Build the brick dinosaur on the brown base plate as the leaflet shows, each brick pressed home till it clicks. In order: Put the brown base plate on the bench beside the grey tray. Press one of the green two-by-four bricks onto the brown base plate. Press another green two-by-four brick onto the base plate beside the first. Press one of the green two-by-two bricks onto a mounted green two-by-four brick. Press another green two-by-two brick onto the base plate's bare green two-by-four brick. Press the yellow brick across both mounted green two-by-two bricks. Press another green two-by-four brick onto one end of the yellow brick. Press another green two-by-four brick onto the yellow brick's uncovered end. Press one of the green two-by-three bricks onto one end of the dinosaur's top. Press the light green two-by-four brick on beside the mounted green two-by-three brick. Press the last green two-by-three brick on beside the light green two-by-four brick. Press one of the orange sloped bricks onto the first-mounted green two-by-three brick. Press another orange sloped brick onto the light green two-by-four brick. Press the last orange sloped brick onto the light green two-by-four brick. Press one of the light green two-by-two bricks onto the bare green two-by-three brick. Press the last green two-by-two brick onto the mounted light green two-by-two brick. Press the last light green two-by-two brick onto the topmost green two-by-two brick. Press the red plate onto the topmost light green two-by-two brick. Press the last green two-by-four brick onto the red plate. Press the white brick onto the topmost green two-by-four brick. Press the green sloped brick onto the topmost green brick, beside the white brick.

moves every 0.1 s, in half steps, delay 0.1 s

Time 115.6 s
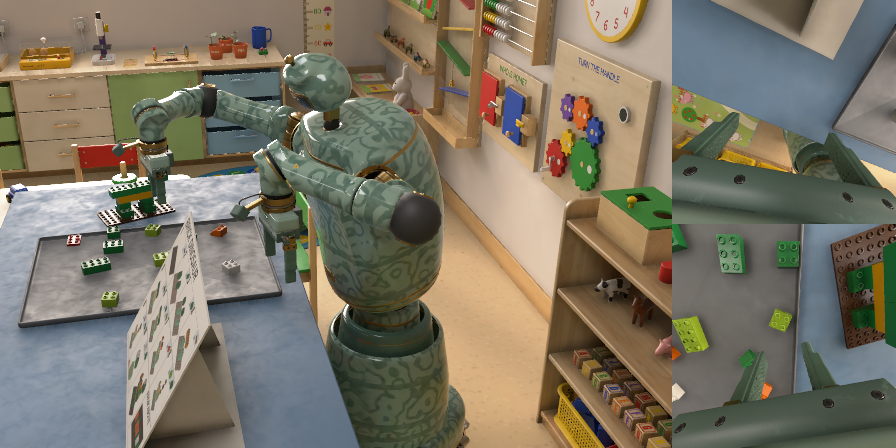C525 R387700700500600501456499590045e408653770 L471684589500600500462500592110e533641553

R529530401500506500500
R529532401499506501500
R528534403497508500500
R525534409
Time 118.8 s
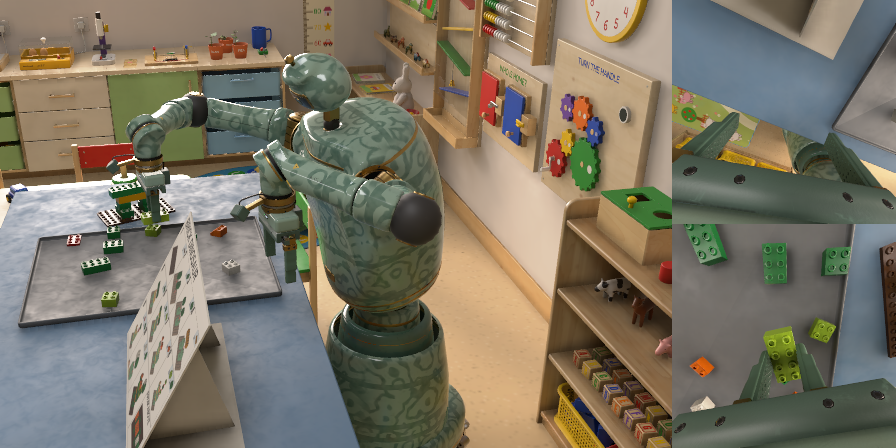C525 R384702693500600499457501590031e406653763 L471684589500600500462500592110e533641553

R455468601501494501500
R457470602501494501500
R455472601500494500500
R454472602500494500500
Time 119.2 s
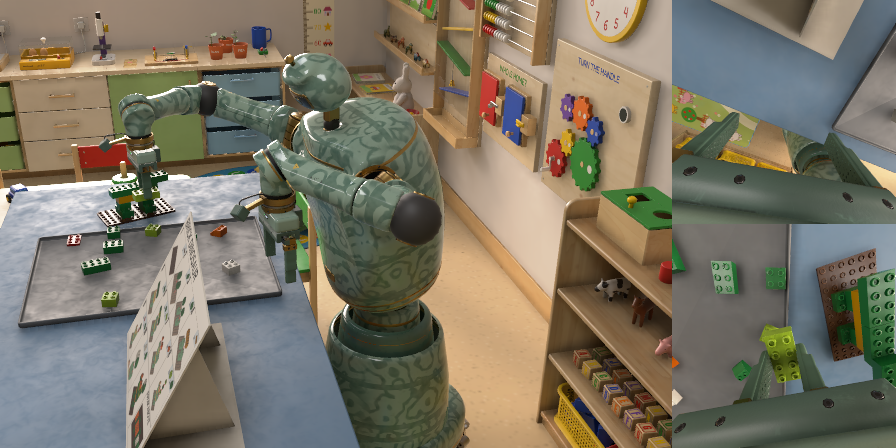C525 R375696714500600499453501588031e412650776 L471684589500600500462500592110e533641553

R454478602500494500500
R454484602501492501500
R461496589501494501500
R471508563501496501500
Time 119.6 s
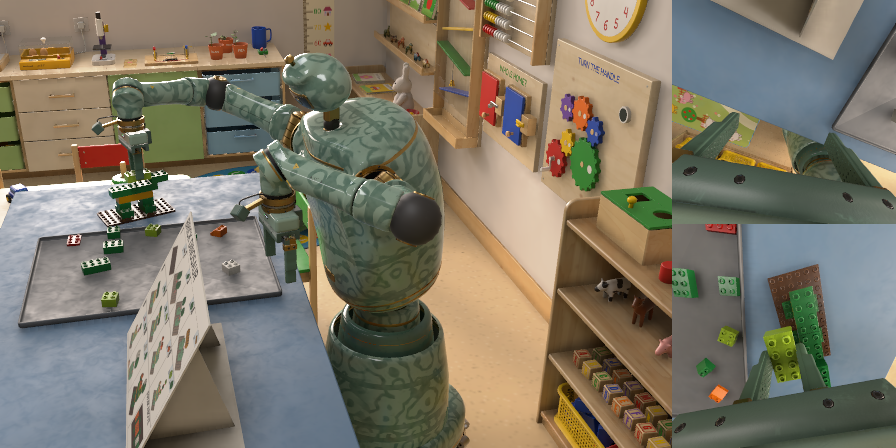C525 R365693735500600499448501586031e418650785 L471684589500600500462500592110e533641553

R483520536
R492528514
R499524504500500500500
hold
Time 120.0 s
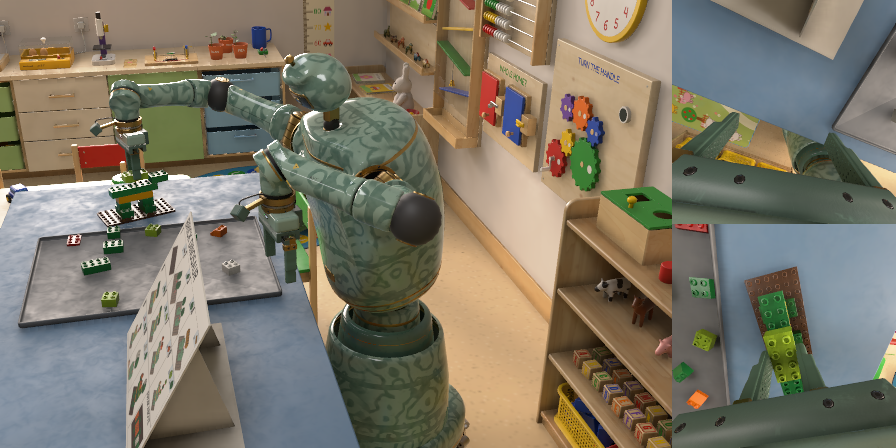C525 R363698740500600500448500585031e418652786 L471684589500600500462500592110e533641553

hold
hold
hold
R506502503
R510504504501500501500
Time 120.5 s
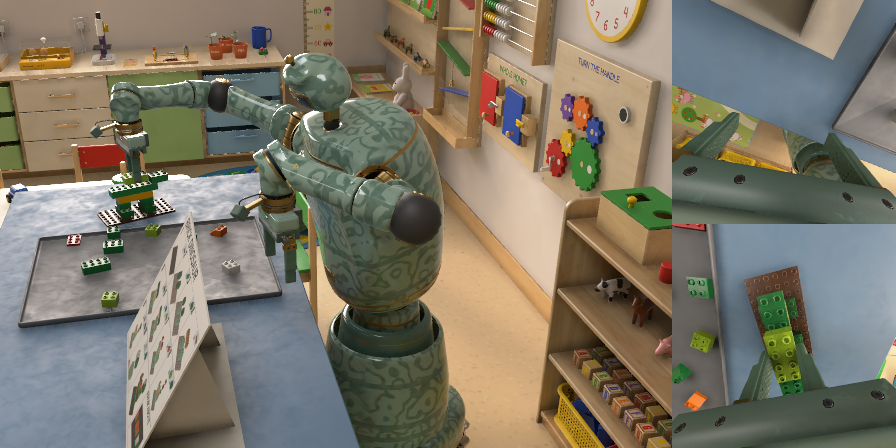C525 R363698740500600500448500585031e419652787 L471684589500600500462500592110e533641553

R509506503
R504506501
R503506503
R504504504
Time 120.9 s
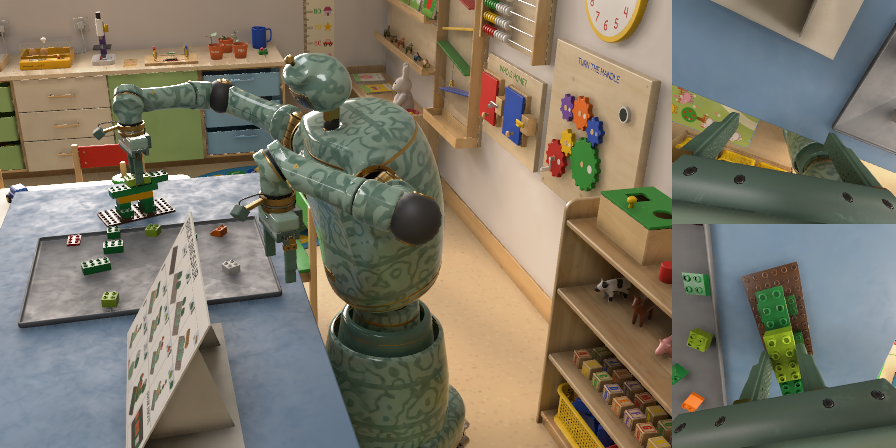C525 R364700740499600501448499585031e419653788 L471684589500600500462500592110e533641553

R504502501
R503504497
R501512499
R500524500
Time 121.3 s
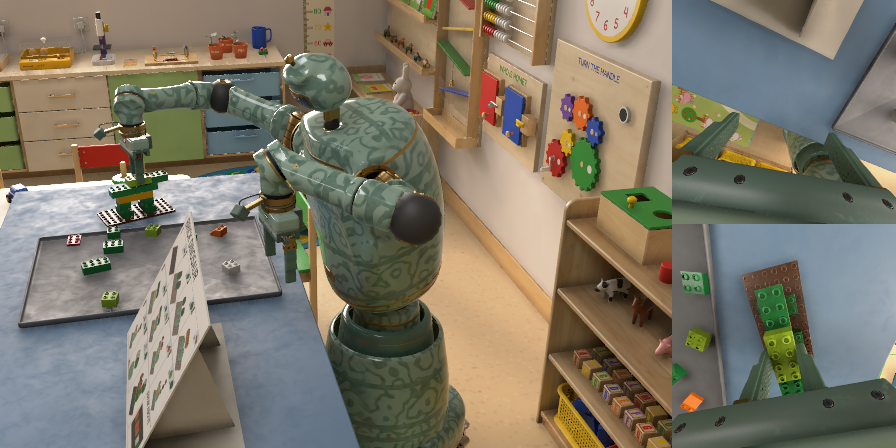C525 R365700740499600501448499585031e419653788 L471684589500600500462500592110e533641553

R499532501
R499538501500500497500
hold
R500524503
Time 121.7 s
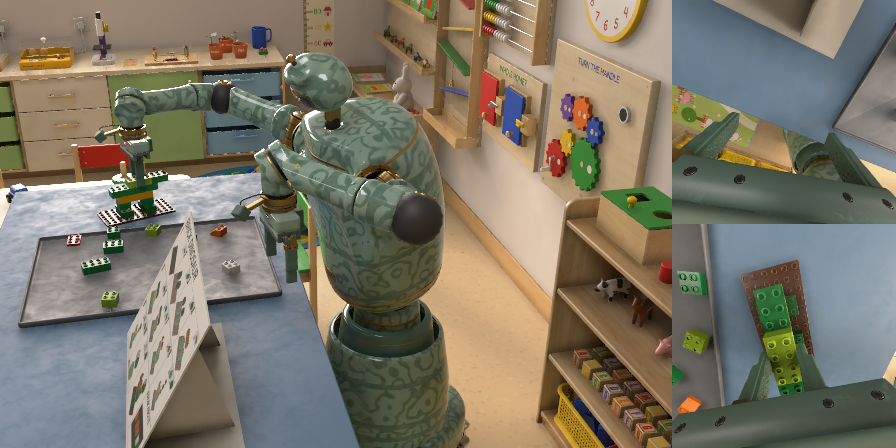C525 R365702740499600500448499585031e419654788 L471684589499600500462500592110e533641553

R500506503
R500490503
R500486503
hold
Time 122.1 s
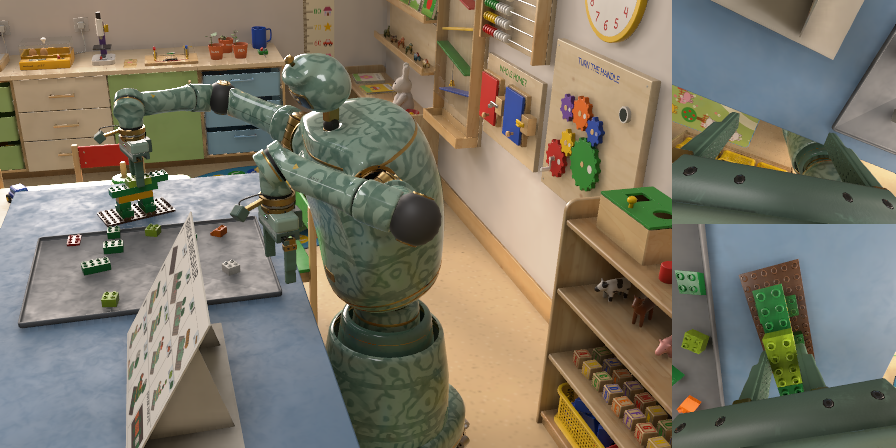C525 R364701741500600500448500585031e419654788 L471684589500600500462500592110e533641553

hold
R501498499
R501498499500500500514
hold
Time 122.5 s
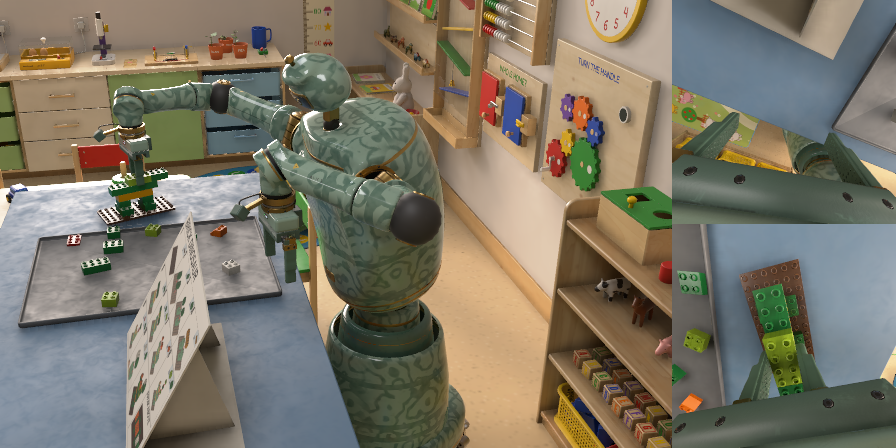C525 R364701740500600501448500585038e419654788 L471684589500600500462500592110e533641553

hold
hold
R500496500
R501478501
R501458499
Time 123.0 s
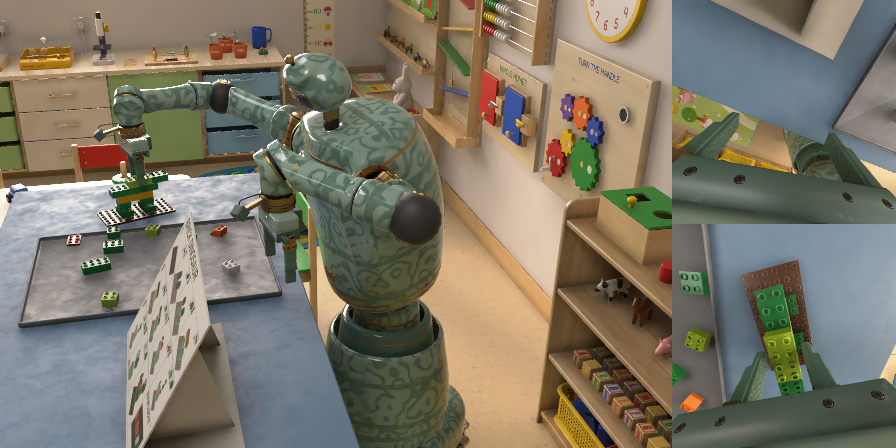C525 R364699740500600501448500585045e419653788 L471684589500600500462500592110e533641553

R501454484500502500500
R499466463500506500500
R496480431500510500500
R495490405500514500500
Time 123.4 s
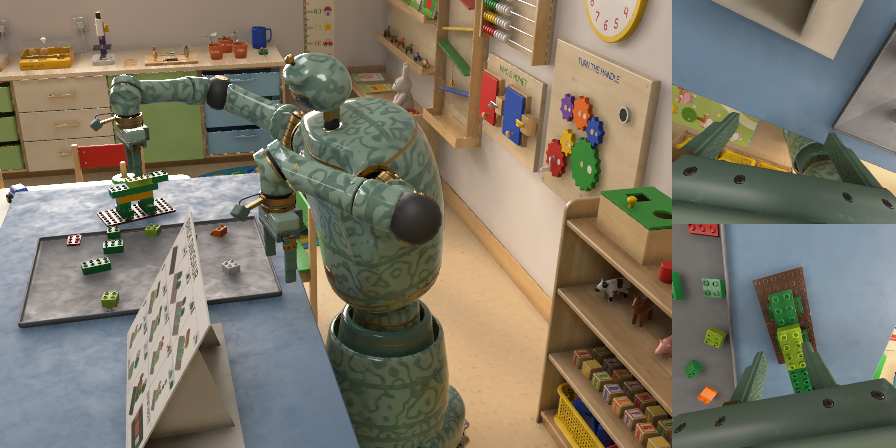C525 R364692733500600500451500587045e416649782 L471684590500600500462500592110e533641553

R495508394500516500500
R496528395500516500500
R495540397500516500500
R494546398500516500500
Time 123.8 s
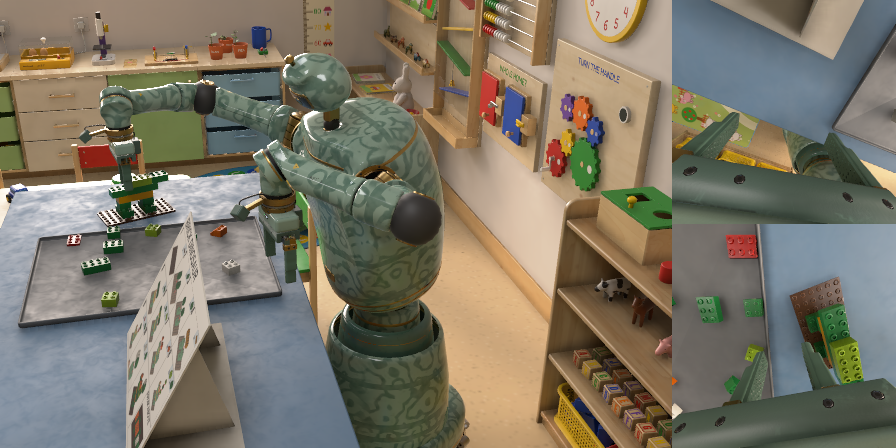C525 R363696711500600501461499592045e408650767 L471684589500600500462500592110e533641553

R495550400499516501500
R495550403499516501500
R495548408499516501500
R494546415499514501500
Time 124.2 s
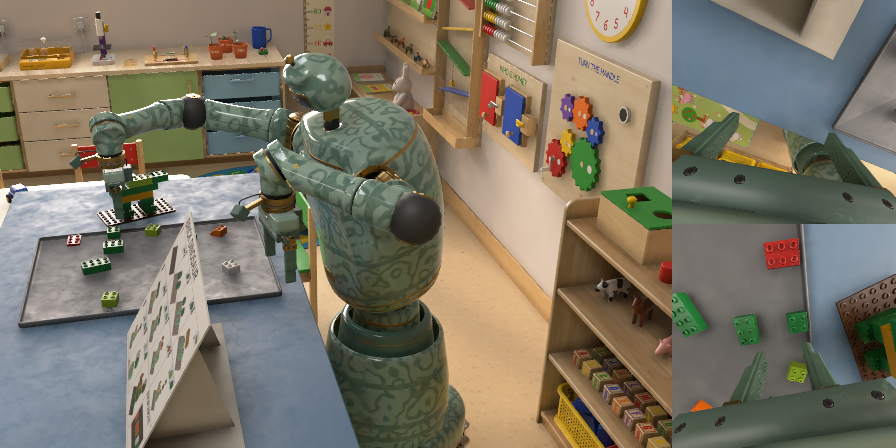C525 R362707690501600501472500596045e402656751 L471684589500600500462500592110e533641553

R495538432499510501500
R497528451499508501500
R499514475
hold
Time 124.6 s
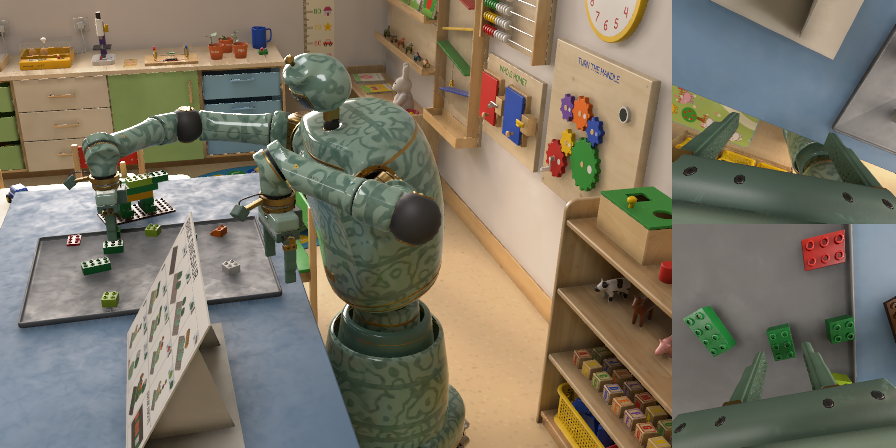C525 R362713679500600500478500598045e401660741 L471684589500600500462500592110e533641553

hold
hold
hold
R497518503
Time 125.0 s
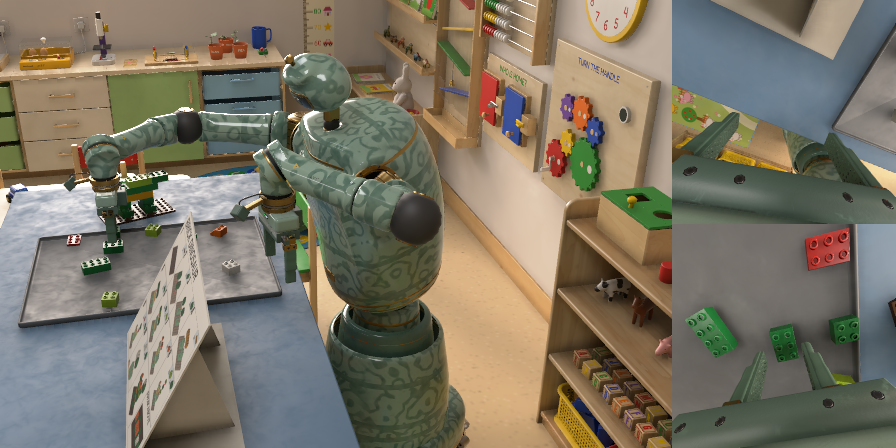C525 R362713679500600500478500598045e401660741 L471684589500600500462500592110e533641553

R496534504
R496538504
R499526501500498500500
R501514501
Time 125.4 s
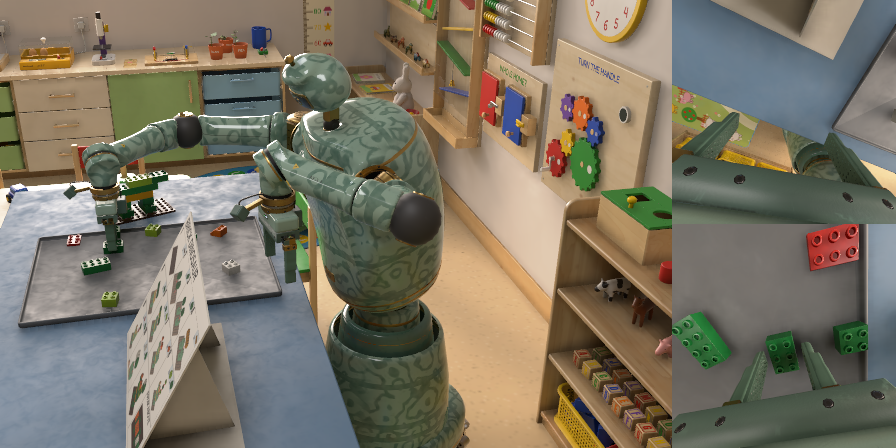C525 R361720680500600500478500597045e401663741 L471684589500600500462500592110e533641553

hold
hold
hold
R501498499500500500460
R500498500500500500460
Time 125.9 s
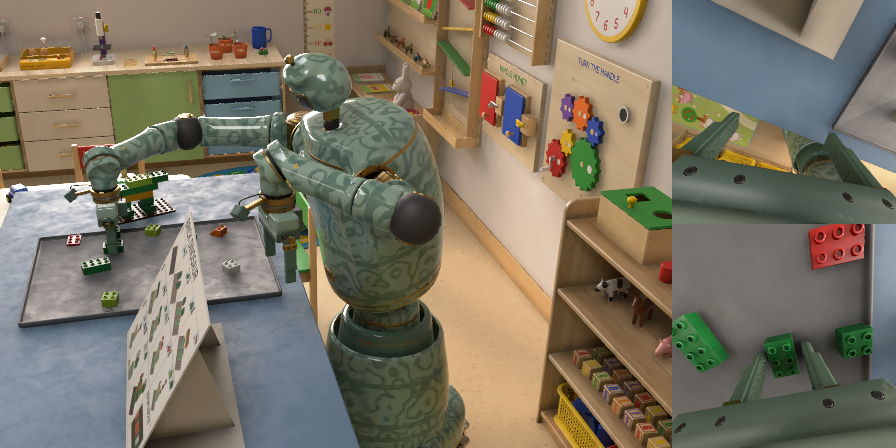C525 R361721680500600500477500597045e401664741 L471684589500600500462500592110e533641553

R501498501500500500466
R501498501
R501486501
R501466501
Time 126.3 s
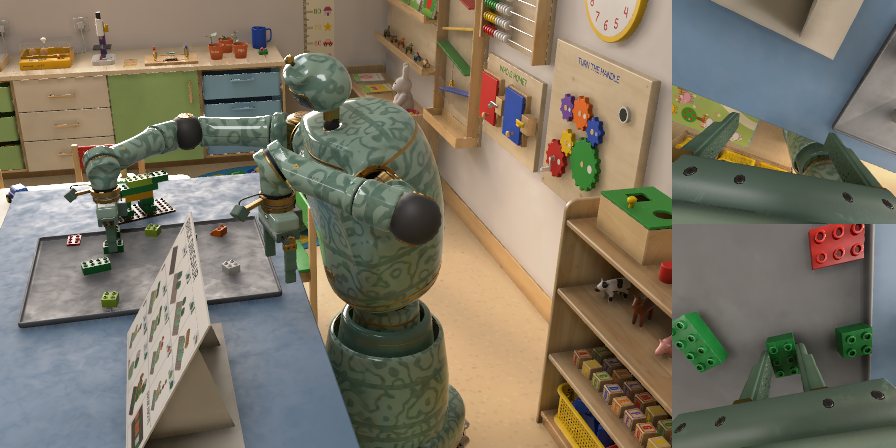C525 R361721680500600500477500597031e401663741 L471684589500600500462500592110e533641553

R498448517500498500500
R493442546500492500500
R490442573500486500500
R486444588500484500500
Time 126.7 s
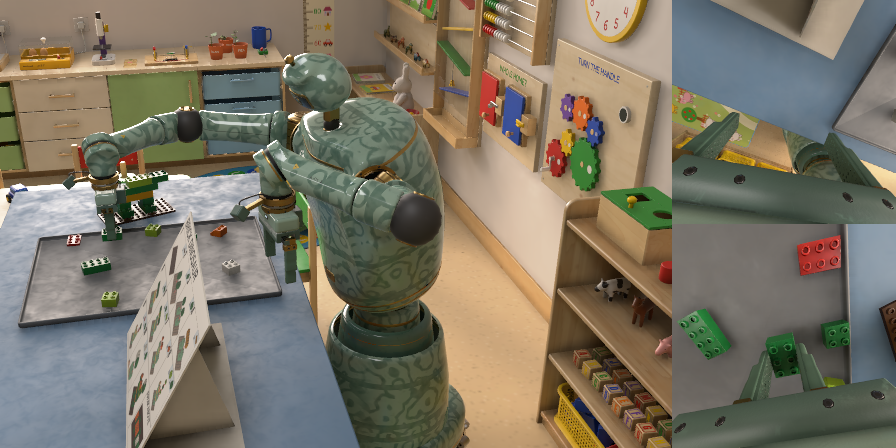C525 R360710686500600500474500596031e402657748 L471684589500600500462500592110e533641553

R485446595500482500500
R483448597500482500500
R484450600500484500500
R484452600501484499500
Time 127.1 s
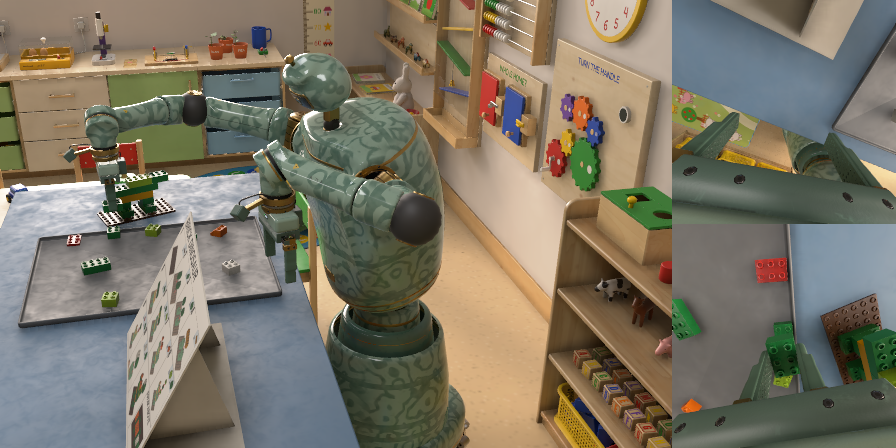C525 R356699706500600499462500592031e406651761 L471684589500600500462500592110e533641553

R484458600501482499500
R484466602500482500500
R486482588500486500500
R489502561500490500500
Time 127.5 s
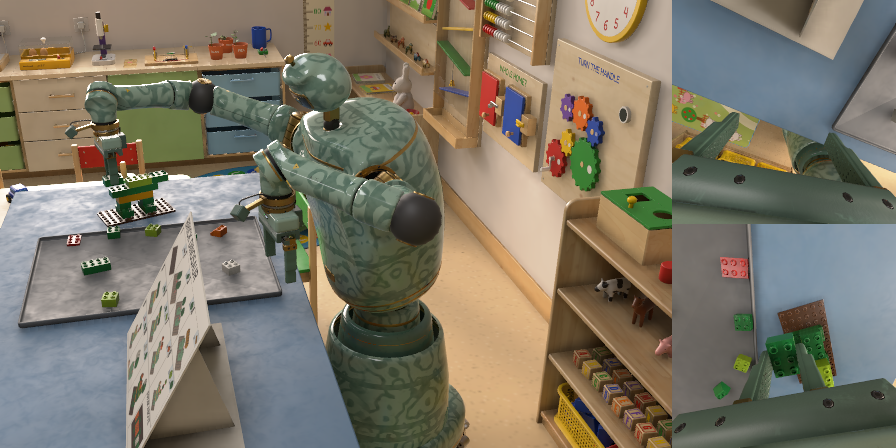C525 R352691727500600499451501587031e410647771 L471684589500600500462500592110e533641553

R494520530
R498530511
R500526503501500501500
hold
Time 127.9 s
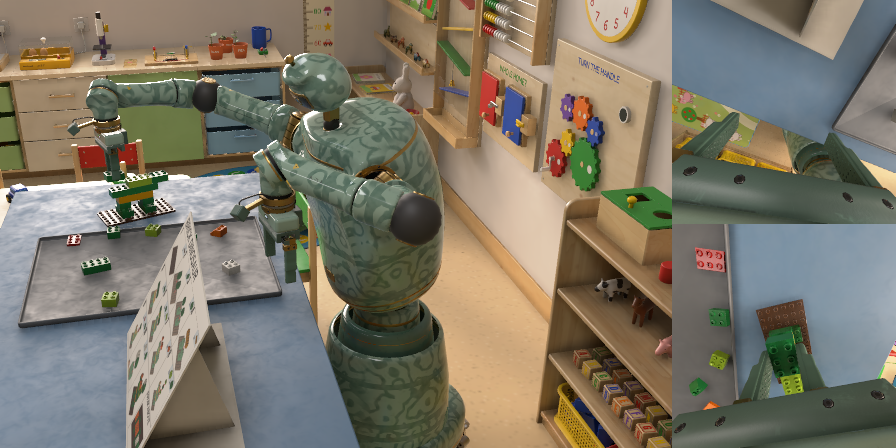C525 R351696733501600500448500585031e411649774 L471684589500600500462500592110e533641553

hold
hold
hold
R507508501
R510516501
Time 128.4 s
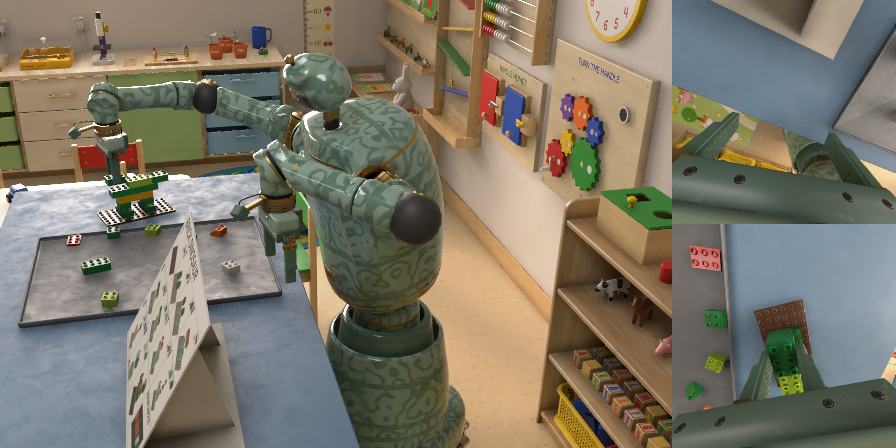C525 R351697733500600500448500585031e411650774 L471684589500600500462500592110e533641553

R509516503
R504510504
R503506503
R503502503
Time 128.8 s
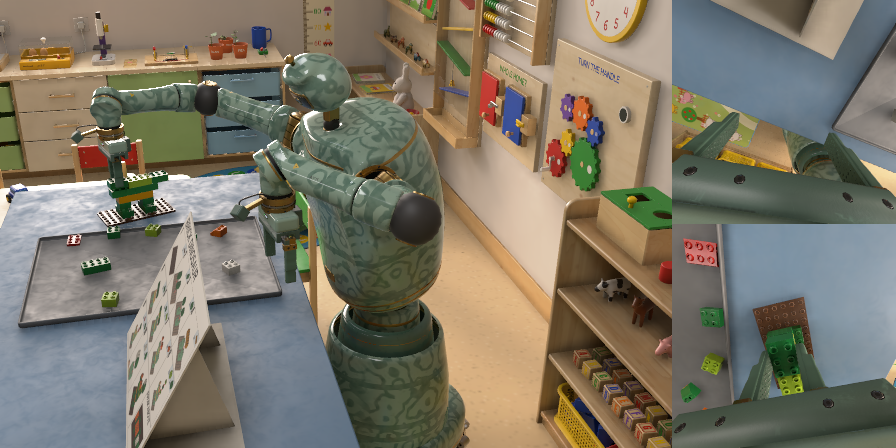C525 R353700733500600500448500585031e412651776 L471684589500600500462500592110e533641553

R503502500
R503502497
R501510499
R500520500
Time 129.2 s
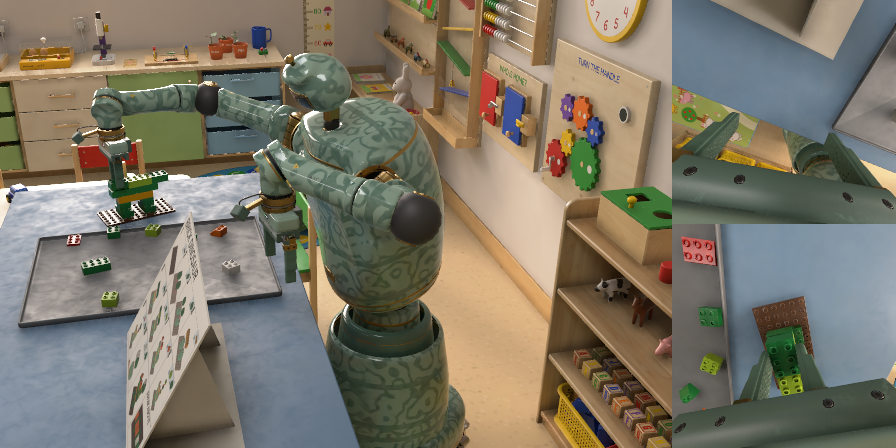C525 R353700733500600500448500585031e412652776 L471684589500600500462500592110e533641553

R500526503
R500532503
R500528503501500499500
R500524503
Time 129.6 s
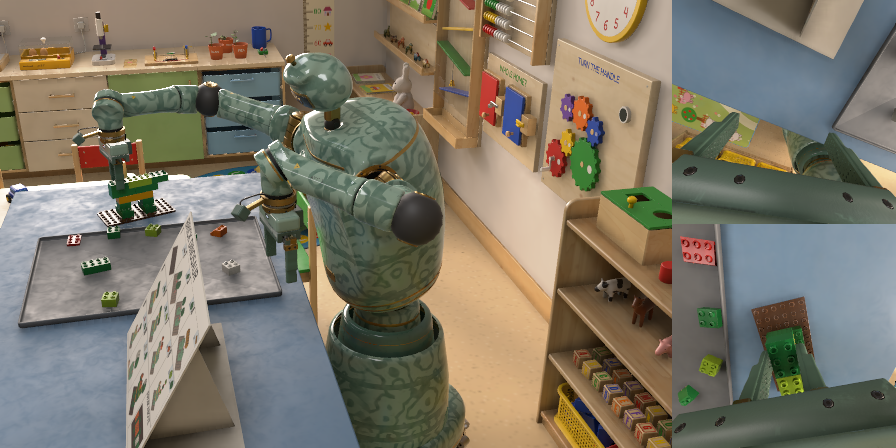C525 R353701733499600500448499585031e412652776 L471684589499600500462500592110e533641553

R501512501
R501500501
R501498501
hold
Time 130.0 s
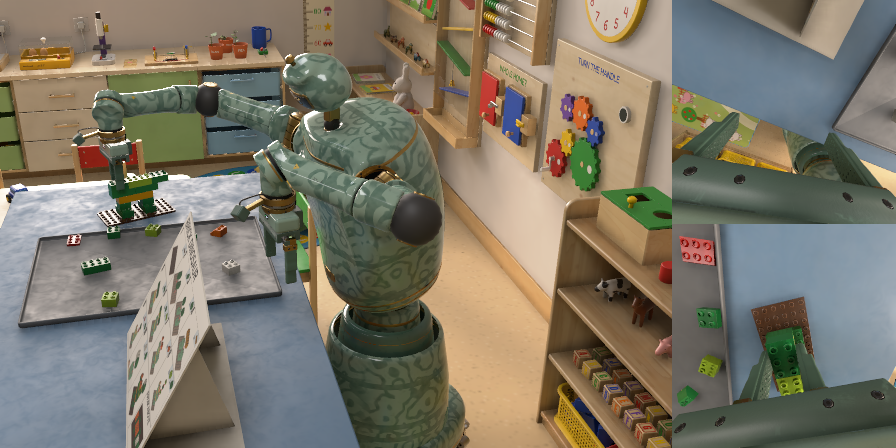C525 R353701733499600500448499585031e412652776 L471684589500600500462500592110e533641553

R501498501
hold
R500498500500500500514
hold
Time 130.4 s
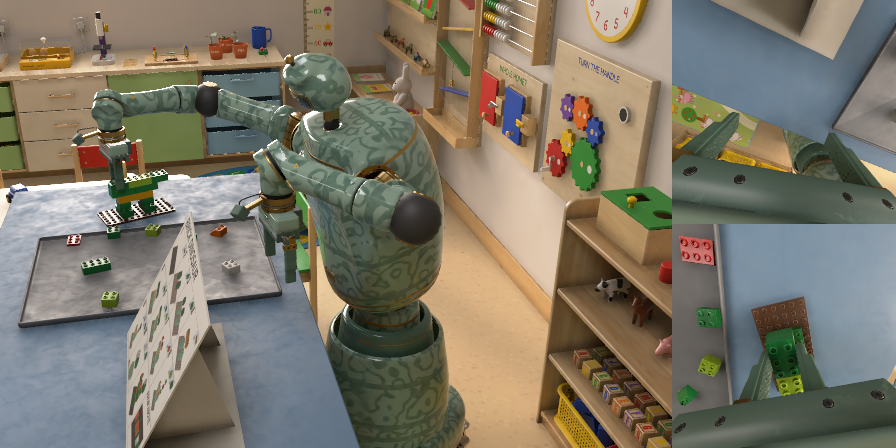C525 R353701733499600500448499585045e412652776 L471684589500600500462500592110e533641553

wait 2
R503496500
R503478500
R504462496500500500495
R515460475500498500500
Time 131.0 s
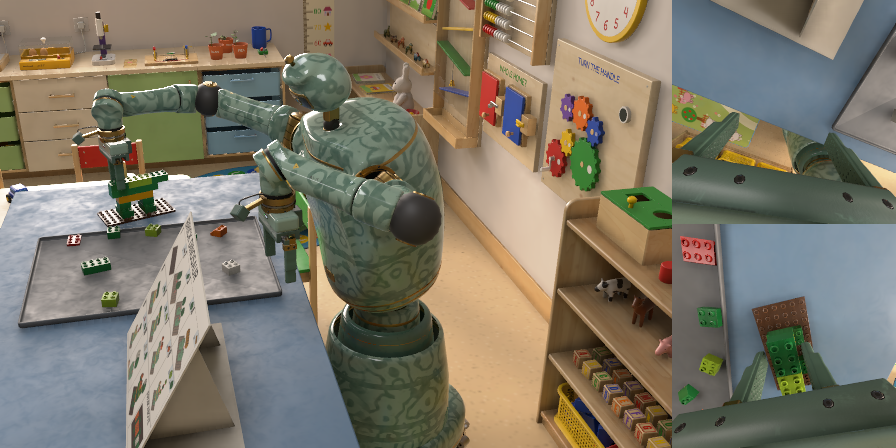C525 R353698733499600500448499585045e412650776 L471684589500600500462500592110e533641553

R527472451500496500500
R540486428500492500500
R548496411501490499500
R553504402501490499500
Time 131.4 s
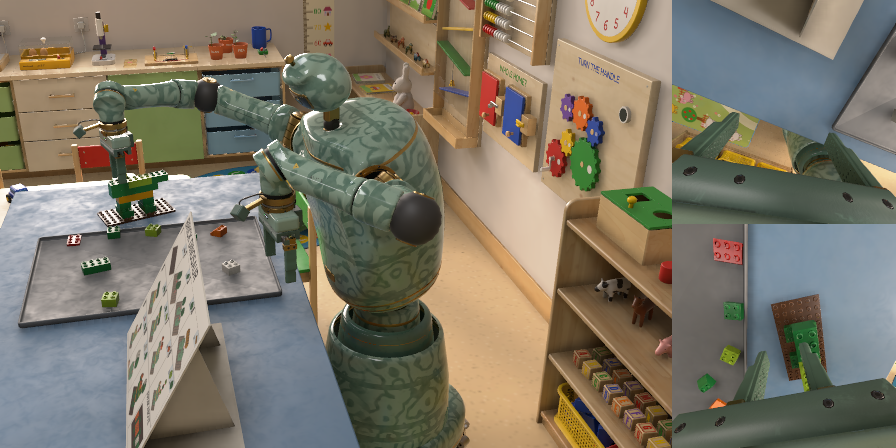C525 R359694722499600500444499583040e410648771 L471684589500600500462500592110e533641553

R553510402500490500500
R552512403499490499500
R552514403499492499500
R552514403500492500500
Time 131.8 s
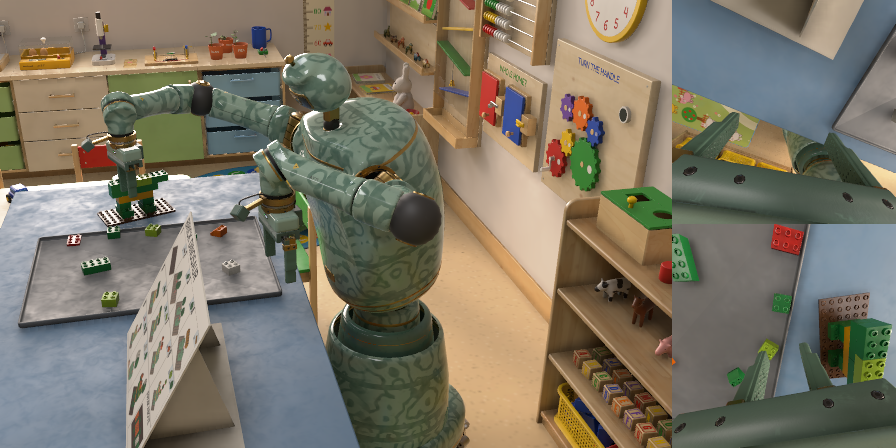C525 R370696701500600501439499579040e406649762 L471684589500600500462500592110e533641553

R553516405500490500500
R552514403499490499500
R551516405499490499500
R551518405499490501500
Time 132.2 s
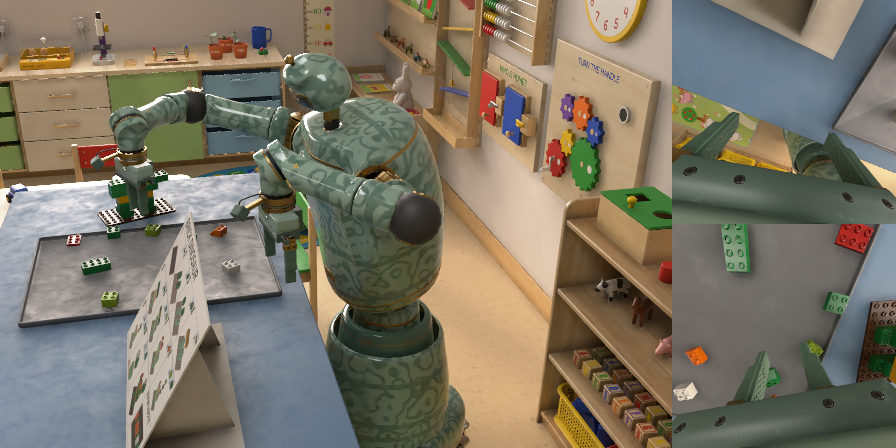C525 R381699681500600501434500575040e403650747 L471684589500600500462500592110e533641553

R551520405499490501500
R551520405500492500500
R551520405500492500500
R552522403499490499500
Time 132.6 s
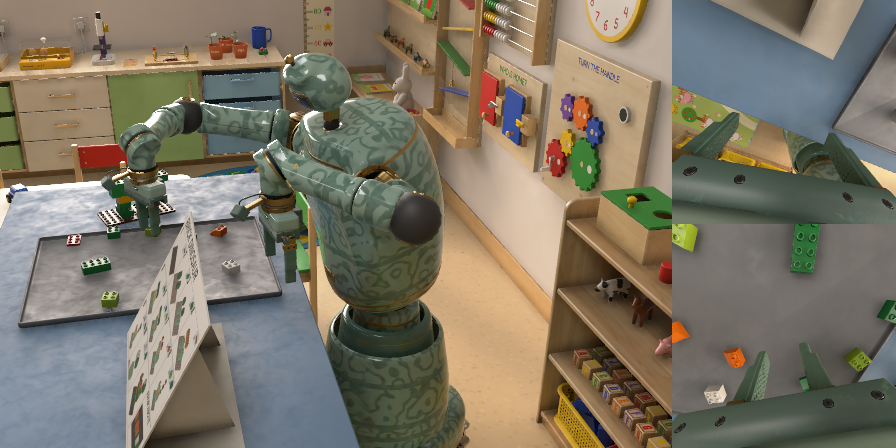C525 R391703661500600501429499570040e403652730 L471684589500600500462500592110e533641553

R552522403497490500500
R551522405499490501500
R549524406499490501500
R546524409500492500500
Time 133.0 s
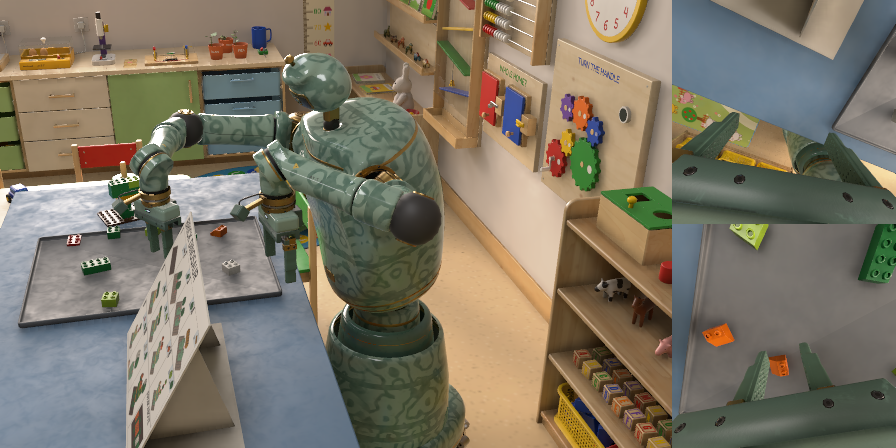C525 R402708640500600501424499565040e407655710 L471684589500600500462500592110e533641553

R543522419499492499500
R533518435497494500500
R525514452499496501500
R513506474499498501500
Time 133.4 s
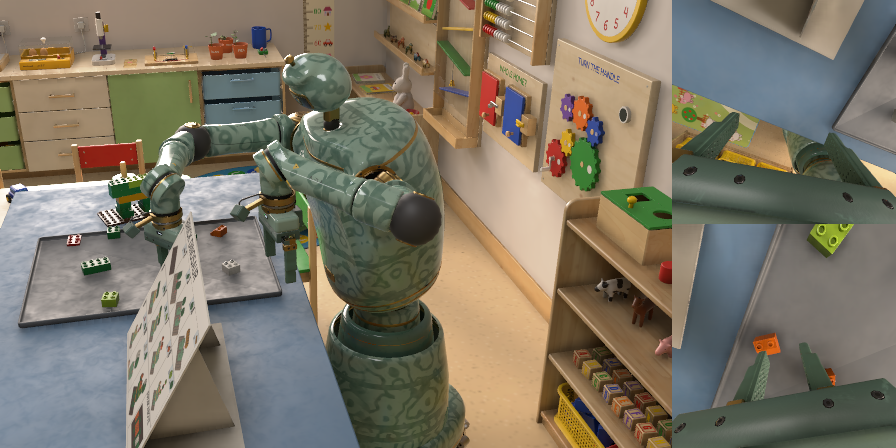C525 R410713625500600500421500561040e414657696 L471684589500600500462500592110e533641553

hold
hold
hold
R503502497
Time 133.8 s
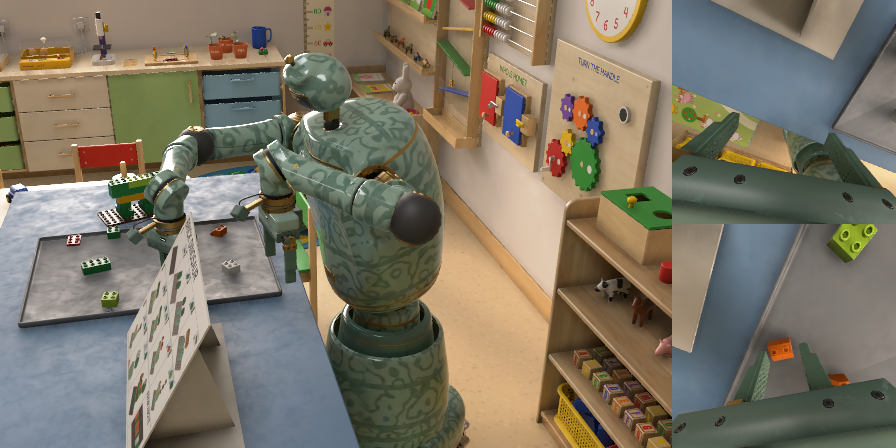C525 R411713623500600500420500561040e414658695 L471684589500600500462500592110e533641553

R507506493
R505516494
R501526499
R500528503
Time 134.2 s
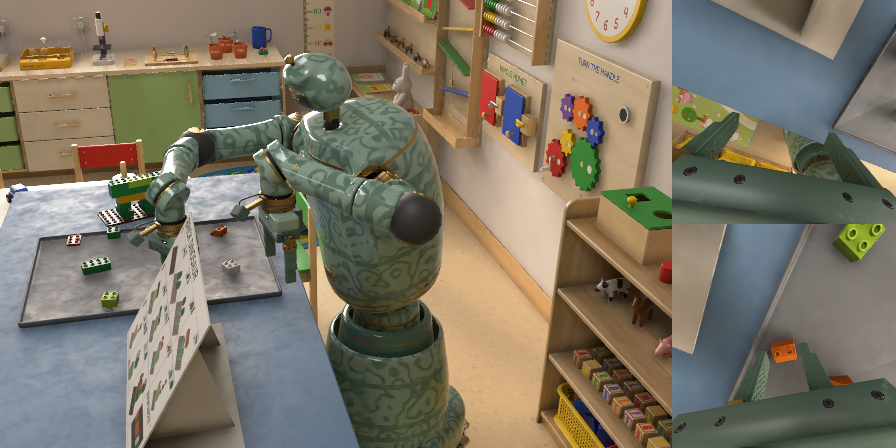C525 R412716622500600500420500561040e415660694 L471684589500600500462500592110e533641553

R501524501
R501514501
hold
hold
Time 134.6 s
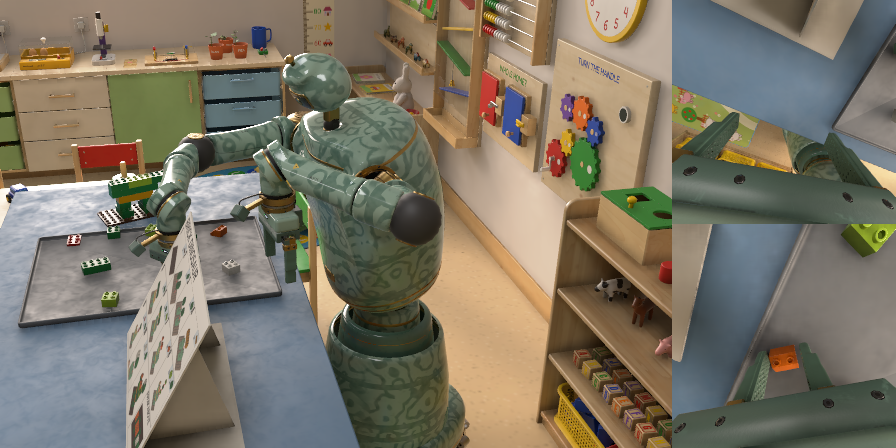C525 R412720622500600500420500561040e415662695 L471684589500600500462500592110e533641553

R500498500500500500460
hold
hold
hold
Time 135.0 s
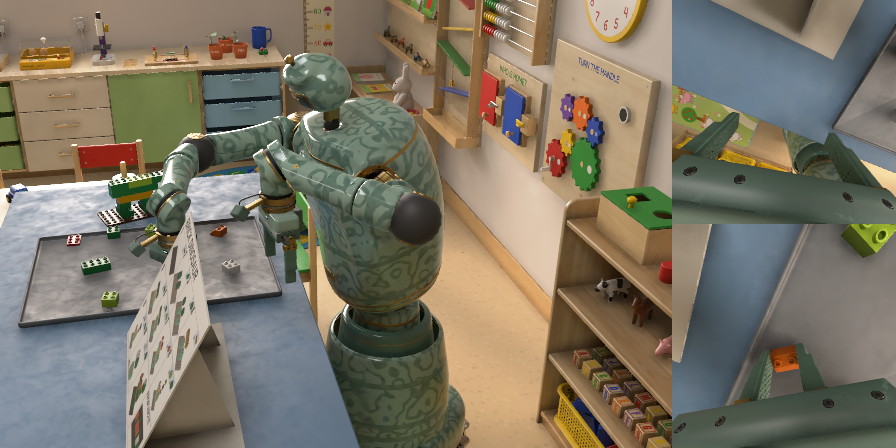C525 R412720622500600500420500561031e415662694 L471684589500600500462500592110e533641553

R501496501
R500476503
R499456510500502500500
R491452536501504499500
R482460566501506499500
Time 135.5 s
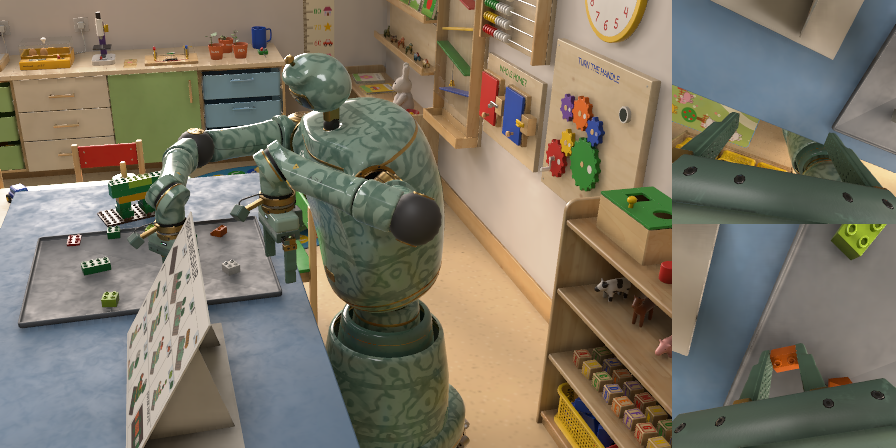C525 R411713624500600500421500562031e413657697 L471684589500600500462500592110e533641553

R475466591503508497500
R472470603504508496500
R473472608504508496500e465490599
R471474610506510497500
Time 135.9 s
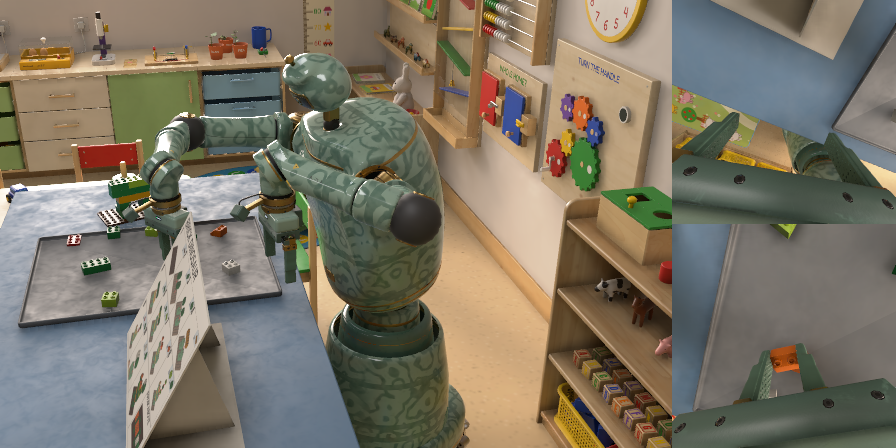C525 R405707644502600501425501566031e405654716 L471684589500600500462500592110e533641553

R470474611506510497500
R470474611506508497500
R470476611503508497500
R471478610503510497500
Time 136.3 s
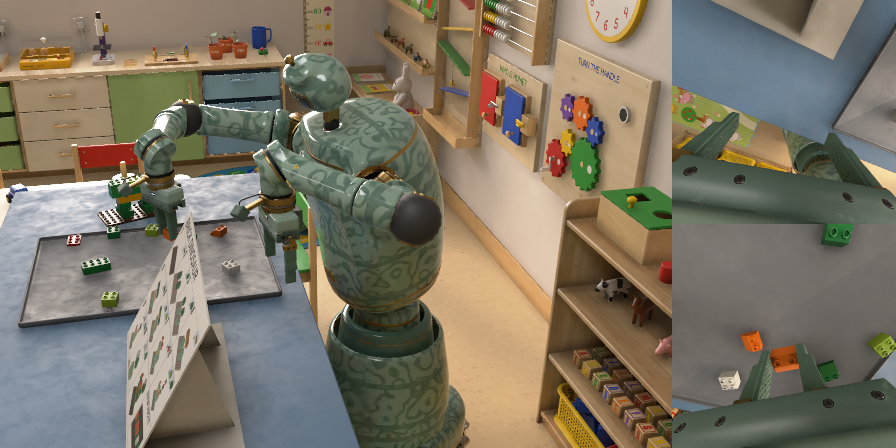C525 R399702667504600503429500571031e402651738 L471684589500600500462500592110e533641553

R470478611504510496500
R468478610504508496500
R470480609504508496500
R471482610504510496500
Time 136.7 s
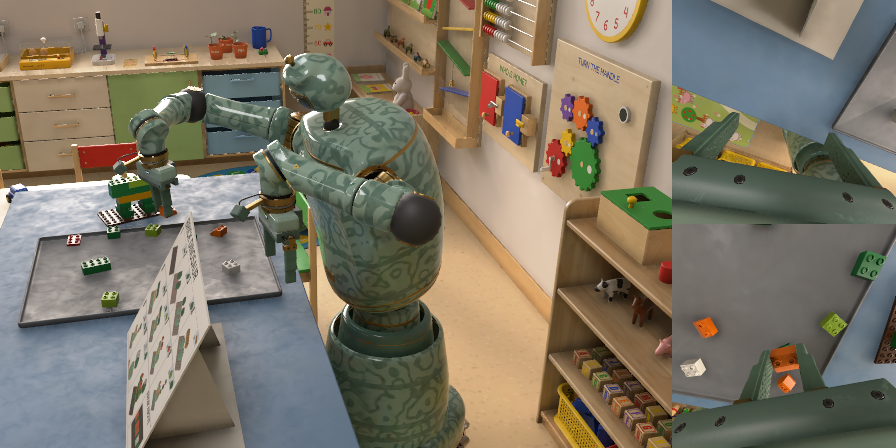C525 R392698690506600505434501575031e405649758 L471684589500600500462500592110e533641553

R470482611504510496500
R470482611503508497500
R470482611503508497500
R468484610504510498500
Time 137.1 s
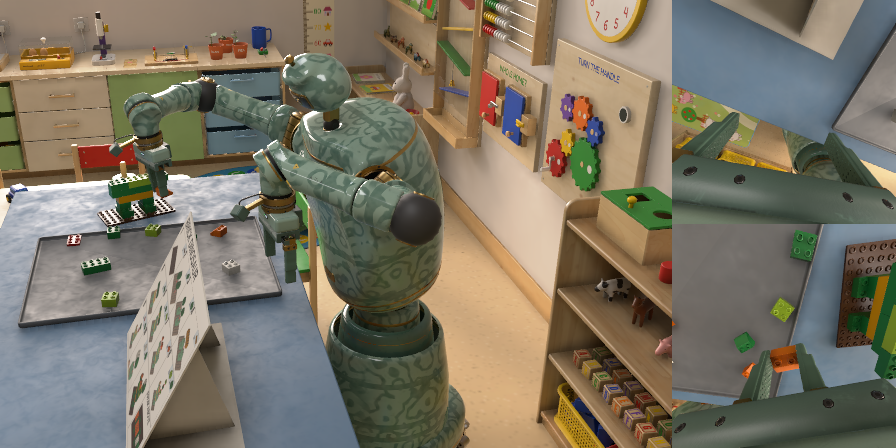C525 R386694712509599506439501579031e412647775 L471684589500600500462500592110e533641553

R468486610506510497500
R470490609504508496500
R471496604503508497500
R471502596501508499500
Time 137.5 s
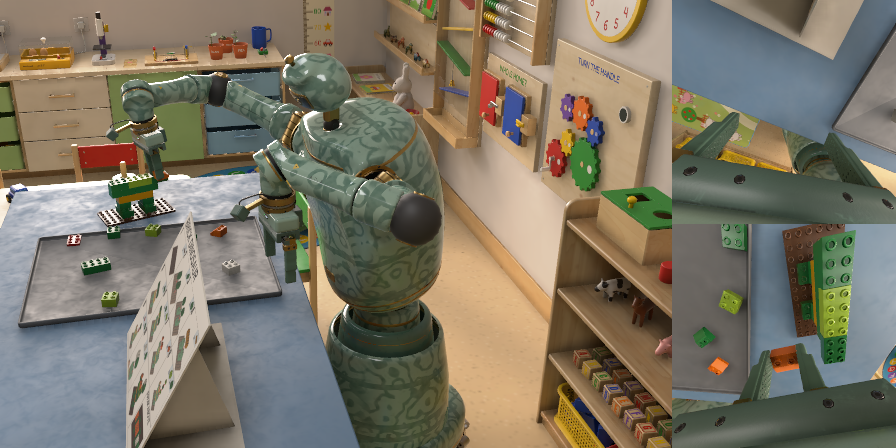C525 R379692735512599507445500583031e419647786 L471684589500600500462500592110e533641553

R477504577501506499500
R484506559503504497500
R491504533
hold
